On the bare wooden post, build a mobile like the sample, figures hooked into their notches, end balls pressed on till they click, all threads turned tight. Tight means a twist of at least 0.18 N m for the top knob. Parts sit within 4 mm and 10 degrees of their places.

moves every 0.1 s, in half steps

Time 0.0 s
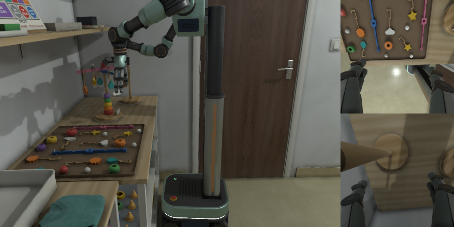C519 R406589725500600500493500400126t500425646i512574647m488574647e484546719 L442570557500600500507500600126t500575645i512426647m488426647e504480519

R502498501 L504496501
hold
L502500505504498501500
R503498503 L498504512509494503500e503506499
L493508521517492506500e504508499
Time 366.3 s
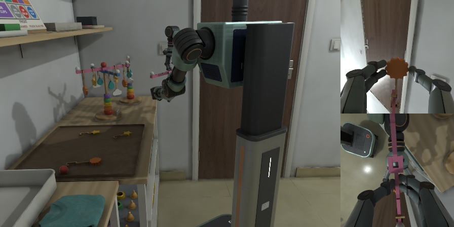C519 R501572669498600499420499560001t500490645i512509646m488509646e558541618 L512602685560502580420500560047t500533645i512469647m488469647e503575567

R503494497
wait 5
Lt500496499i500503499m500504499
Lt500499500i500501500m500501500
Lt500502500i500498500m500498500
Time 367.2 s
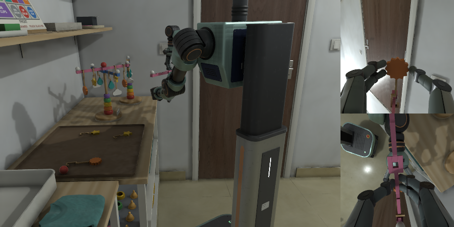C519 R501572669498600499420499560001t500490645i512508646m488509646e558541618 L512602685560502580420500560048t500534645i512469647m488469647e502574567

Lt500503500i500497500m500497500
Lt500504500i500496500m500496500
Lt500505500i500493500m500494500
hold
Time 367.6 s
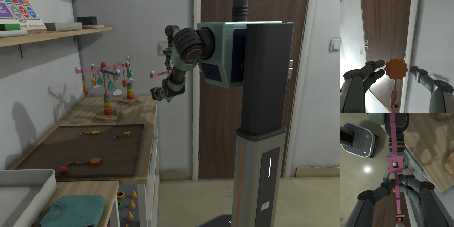C519 R501572669498600499420499560001t500490645i512509646m488509646e558541618 L512602685560502580420500560058t500539645i512463647m488464647e502574567

Li500496500m500496500
hold
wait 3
L499498491t500499500i500501500m500501500
L493498485t500495500i500504500m500504500
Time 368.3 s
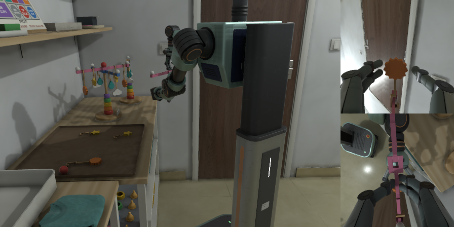C519 R501572669498600499420499560001t500490645i512509646m488509646e558541618 L512602685560502580420500560062t500540645i512461647m488461647e502575567

L484496473t500497500i500503500m500503500
L473496463503500503500t500498500
L454500450514498515500t500494499i500505499m500505499
R501498496501500498500 L436504440524498529500t500498500i500501500m500501500
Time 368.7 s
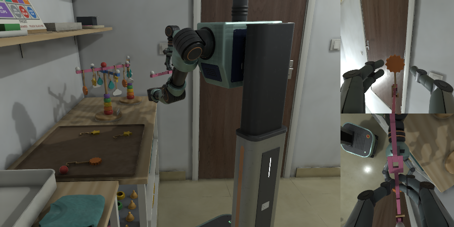C519 R501572669498600499420499560001t500490645i512509646m488509646e558541618 L506603678559502580420494559054t500536645i512465646m488465647e502581560

L422508426535500546500t500495500i500504500m500504500
R501498498 L420506421542502561500t500501500i500500501m500500501
R503498499503500499500 L426506415543506570500t500501500
L436504410544510575500i500499500m500499500
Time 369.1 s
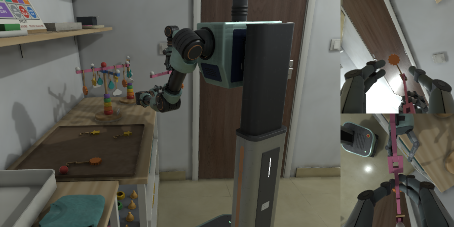C519 R501572669499600500420499560001t500490645i512509646m488509646e558540618 L489605661559505580434446552051t500534645i512466647m488466647e495588546

R503498497 L449504410541516576500
R503498497 L458506413539520577500
L466506416534524578500
L470510417532528579500
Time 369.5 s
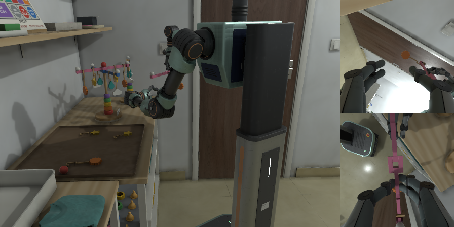C519 R501572669499600500420499560001t500490645i512509646m488509646e557540618 L479607642564519575483409537051t500534645i512466647m488466647e487591533

L472512418528534578500
L471516420524536576500
L466518422522538577500
L464518426518542576500
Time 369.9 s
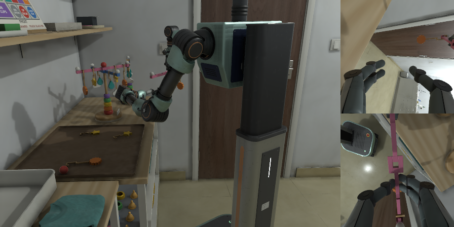C519 R501572669499600500420499560001t500490645i512509646m488509646e557540618 L472611625564543564544412516051t500534645i512466647m488466647e481591522

L456518425513546577500
L447518426510546574500
L437518427506550574500
L427516430502552573500
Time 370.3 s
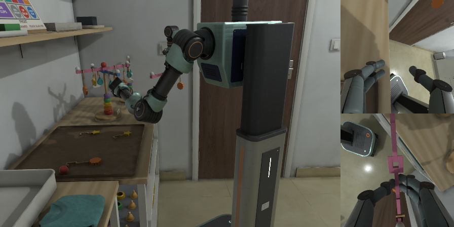C519 R501572669499600500420499560001t500490645i512509646m488509646e557540618 L460616609551572548585449487051t500534645i512466647m488466647e474588515

L415510434497552569500
L405506437494550566500
L399502443490548558500
L395500448486546552500
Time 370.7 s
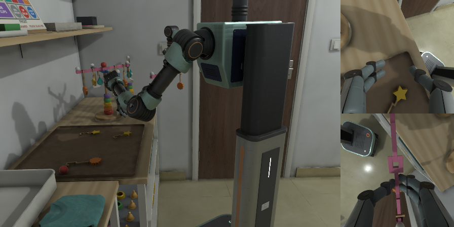C519 R501572669499600500420499560001t500490645i512509646m488509646e557540618 L439619595525592530589491455051t500534645i512466647m488466647e467584512

L389498453484544545500
L390500457482542538500
L385504460481540531500
L393510467481538523500
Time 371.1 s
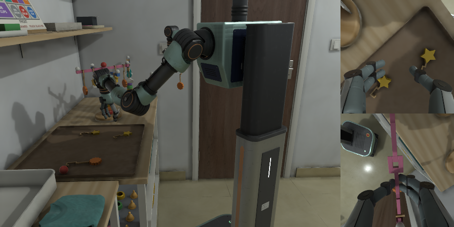C519 R501572669499600500420499560001t500490645i512509646m488509646e557540618 L414620585505599513571506429051t500534645i512466647m488466647e461578517

L404516471484538516500
L426522476486534510500
L450520485492524506500
R505498498 L477514492496514501500
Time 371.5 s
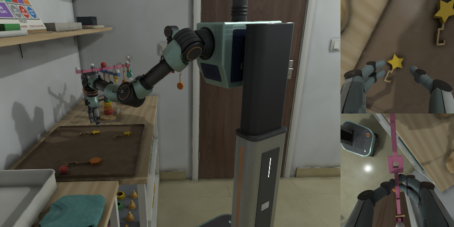C519 R501572669499600500420499560001t500490645i512509646m488509646e557540618 L397624579499600503551503414051t500534645i512466647m488466647e457572525

L495506496497508501500
L502500501
hold
hold
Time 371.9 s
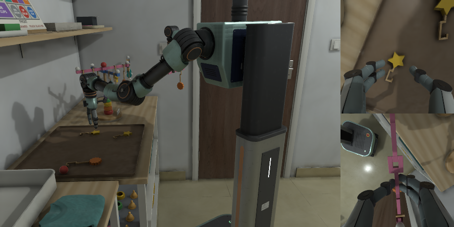C519 R501572669499600500420499560001t500490645i512509646m488509646e557540618 L395625579499600501548502412051t500534645i512466647m488466647e457571526

hold
hold
hold
L504496499
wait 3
L502502501
L502508501
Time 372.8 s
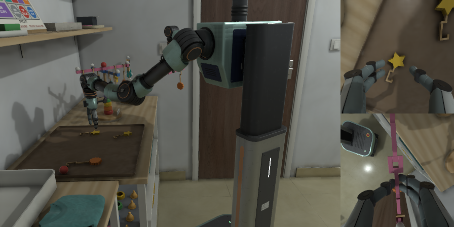C519 R501572669499600500420499560001t500490645i512509646m488509646e557540618 L395626579499600501548502413051t500534645i512466647m488466647e457571526

L504518501
L504526499
L504532499501498498500
L504530499
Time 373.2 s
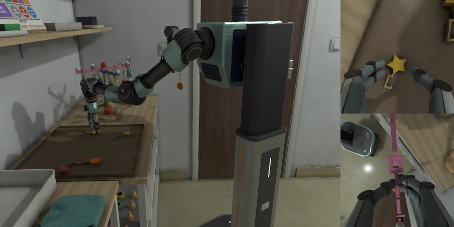C519 R501572669499600500420499560001t500490645i512509646m488509646e557540618 L396632580500600502549501413051t500534645i512466647m488466647e458572528

L502526501
L503522499
L503514499
L503506499
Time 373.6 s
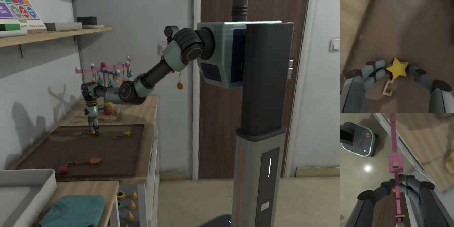C519 R501572669499600500420499560001t500490645i512509646m488509646e557540618 L395637580500600502549502413051t500535645i512466647m488466647e458572529

hold
Lt500501501
hold
hold
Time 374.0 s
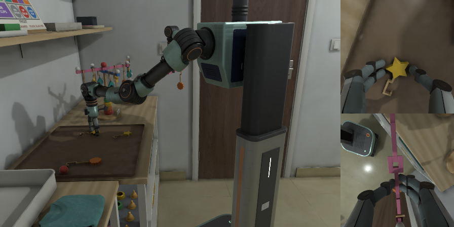C519 R501572669499600500420499560001t500490645i512509646m488509646e557540618 L395637580500600501549501413052t500535645i512466647m488466647e458571530

Lt500492500i500508500m500508500
Lt500488500i500512500m500512500
Lt500488500i500512500m500512500
L503502499t500488500i500512500m500512500
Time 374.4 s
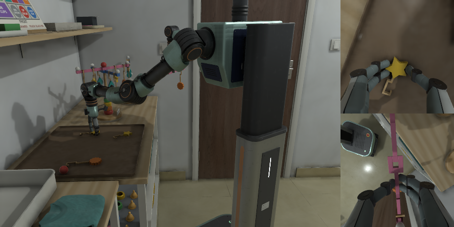C519 R501572669499600500420499560001t500490645i512509646m488509646e557540618 L396637580500600501549501413031t500525646i512477647m488477647e458571530

Lt500498500i500501500m500501500
Lt500495499i500503499m500503499
Lt500492497i500505498m500505498
hold
L504498499t500492498
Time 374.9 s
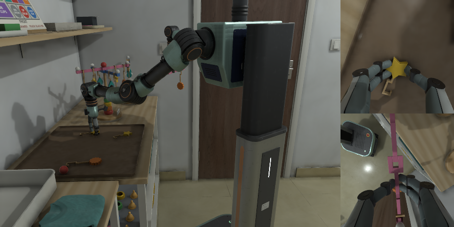C519 R501572669499600500420499560001t500490645i512509646m488509646e557540618 L395637580500600501549501413025t500522645i512480646m488480646e458571530

L504494499
R504498499 L503480499501502503500i500505499m500505499
R506496502 L503460499
R505494504 L508442501504504501500
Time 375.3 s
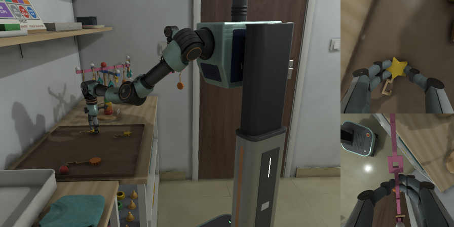C519 R501572669499600500420499560001t500490645i512509646m488509646e558540618 L395633580499600502548502412024t500521645i512480646m488480646e458572528

R505492504500502500500 L514432507507512498500
R504492506497502501500 L534438518514530496500
R502490507 L559452531525550496500
R503486510499502502500 L585468541533566497500
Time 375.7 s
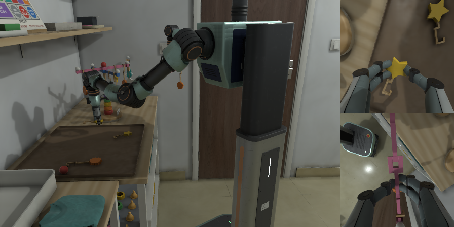C519 R501571671499600499420500560001t500490645i512509646m488509646e558536620 L402621584502599512529511405024t500521645i512480646m488480646e458574521

R504482508 L603476545537576498500
R502482505499500502500 L615482547539578499500
R503486503499500502500 L621486549542578500500
R503488503499500502500 L622490551544572501500
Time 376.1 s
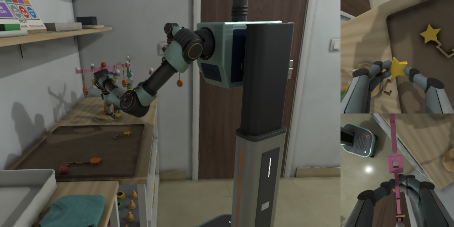C519 R501568672498600499421499561001t500490645i512509646m488509646e558532622 L422617593513594532482534408024t500521645i512480646m488480646e463580512

R504492501 L619492552548566502500
R503494499 L617492558554560504500
R503496497 L609492564557554507500
L601490574561546509500
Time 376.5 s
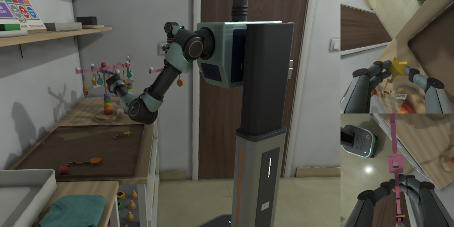C519 R500567673498600498421499561001t500490645i512509646m488509646e559530622 L450616608533576556440562450024t500521645i512480646m488480646e472587508

L594490584564540510500
L582490592563530514500
L573490600560524515500
L569488605559520514500
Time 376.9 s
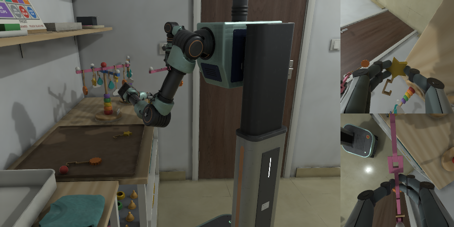C519 R500567673498600498421499561001t500490645i512509646m488509646e558530622 L468613628543549576427568497024t500521645i512480646m488480646e485594517

L569486607556516515500
L572482604550514515500
L577476601543514515500
L580470592540514514500
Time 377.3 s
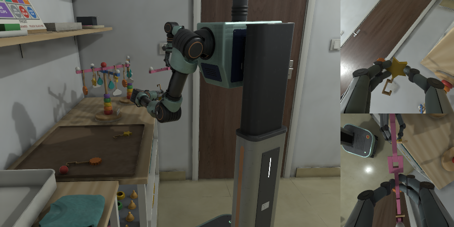C519 R500567673498600498421499561001t500490645i512509646m488509646e558531622 L483609651549524584422556529024t500521645i512480646m488480646e497594534

L588462588538516511500
L589454578537516511500
L587450566533516509500
L577454552529514508500
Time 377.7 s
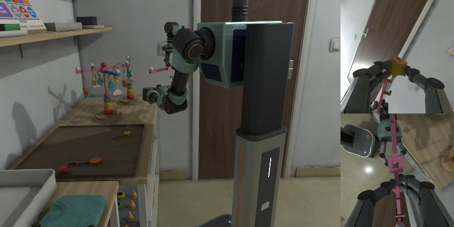C519 R500567673498600498421499561001t500490645i512509646m488509646e558531622 L502600669557505582424539551024t500521645i512480646m488480646e504588550

L555466532519510507500
L530480512509504503500
L512490502504502501500
L503498497
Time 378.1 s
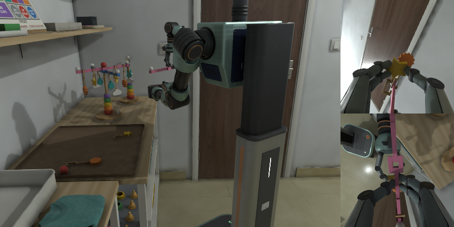C519 R500567673498600498421499561001t500490645i512509646m488509646e558531622 L509595674561499579425531558024t500521645i512480646m488480646e507586555

hold
L501498498
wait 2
L499498496
hold
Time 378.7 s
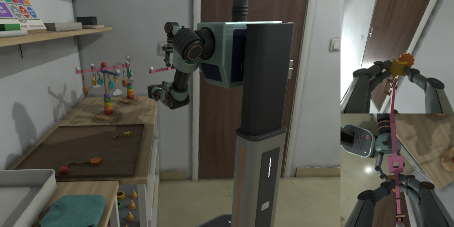C519 R500567673498600498421499561001t500490645i512509646m488509646e558531622 L509595673561499579425531558024t500521645i512480646m488480646e506586555

hold
hold
R503500497 L501496498
R503504497
R504510495499498502500 L501494496
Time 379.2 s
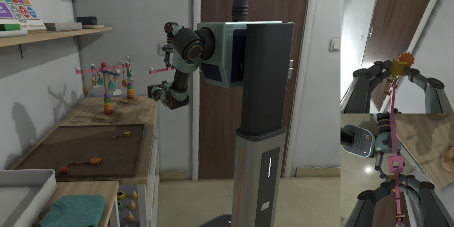C519 R500568673497600498421499561001t500490645i512509646m488509646e558531622 L509595673561499579425532558024t500521645i512480646m488480646e506586555

R504514495 L501494496503502499500
R504522495 L501494496
R504526495
R504528495
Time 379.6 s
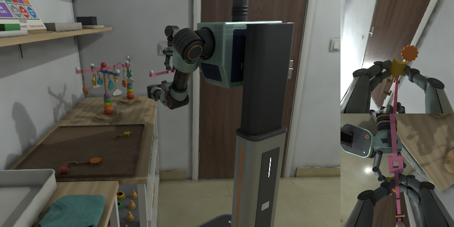C519 R501573673497600498420499560001t500490645i512509646m488509646e559535621 L509595673562498578426531559024t500521645i512480646m488480646e506585555

R504530495
R504522495 L501496498
R506518496 L498496499
R506508494 L495498502
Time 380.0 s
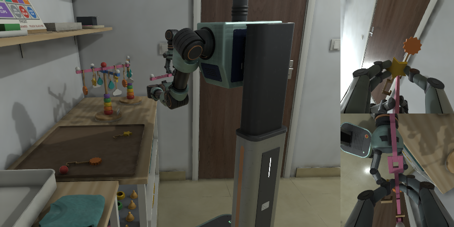C519 R501578672497600498420499560001t500490645i512509646m488509646e559539620 L508595673562498578426531559024t500521645i512480646m488480646e506585555

R509504493 L495498502
R510498491 L495496502
R512496491 L493496502
R510496491 L495498502
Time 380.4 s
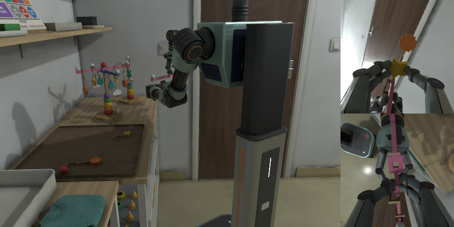C519 R503578671497600498420499560001t500490645i512509646m488509646e559543619 L507594674562498578426531559024t500521645i512480646m488480646e504584556

R508494494 L497500501
R506494496 L498502499
R506492496 L498504499
R503490497 L501504498
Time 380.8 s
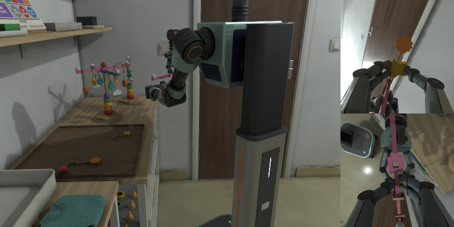C519 R503577671497600498420499560001t500490645i512509646m488509646e559544619 L506596675562498578426531559024t500521645i512480646m488480646e503583557

R503490497 L503504497
R503492497 L503504497
R503494497
hold
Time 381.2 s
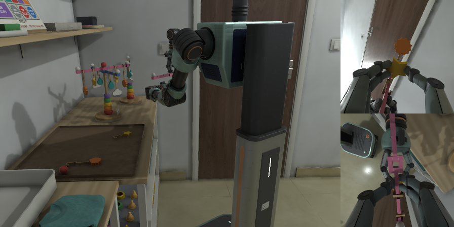C519 R503576671497600498420499560001t500490645i512508646m488509646e559543619 L506597675562498578426531559024t500521645i512480646m488480646e503583557

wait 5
Lt500494498
Lt500497499i500502499m500502499
Lt500503500i500496500m500496500
Lt500507500i500492500m500492500
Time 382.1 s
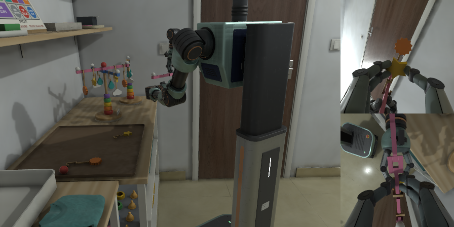C519 R503576671497600498420499560001t500490645i512508646m488509646e559543619 L506597675562498578426531559026t500522645i512479646m488479646e503583557

Lt500508500i500492500m500492500
Lm500494500
Lm500498500
hold
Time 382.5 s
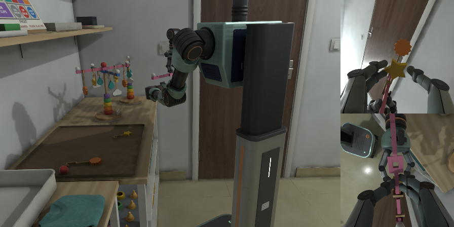C519 R503576671497600498420499560001t500490645i512509646m488509646e559543619 L506597675562498578426531559041t500530645i512472646m488471647e503583557

hold
hold
L498498493
L493498485
